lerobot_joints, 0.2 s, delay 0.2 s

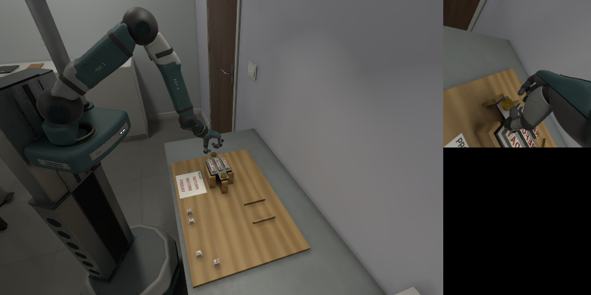R joints -37 48 119 -25 -14, 457 312 125, 11 -10 -99, 66 75 0, 20, tips 16 22 106, 17 71 107, 6 44 73. Torso joints 790. Base. Camera 667 -475 773, -17 77 -61, 98 22 1
{"j1.pos": -37.5, "j2.pos": 48.2, "j3.pos": 119.4, "j4.pos": -25.4, "j5.pos": -14.1, "grip.pos": 21, "thumb_x.pos": 16.3, "thumb_y.pos": 22.4, "thumb_z.pos": 106.1, "index_x.pos": 16.9, "index_y.pos": 71.1, "index_z.pos": 106.5, "middle_x.pos": 6.2, "middle_y.pos": 43.5, "middle_z.pos": 73.1, "t1.pos": 790.2, "forward.pos": 0.0, "left.pos": 0.0, "turn_left.pos": 0.0}

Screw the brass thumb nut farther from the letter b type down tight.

{"j1.pos": -37.3, "j2.pos": 49.7, "j3.pos": 119.1, "j4.pos": -26.8, "j5.pos": -13.6, "grip.pos": 19, "thumb_x.pos": 16.2, "thumb_y.pos": 21.6, "thumb_z.pos": 106.4, "index_x.pos": 16.3, "index_y.pos": 71.7, "index_z.pos": 108.0, "middle_x.pos": 6.2, "middle_y.pos": 43.5, "middle_z.pos": 74.7, "t1.pos": 790.2, "forward.pos": -0.1, "left.pos": 0.0, "turn_left.pos": 0.0}
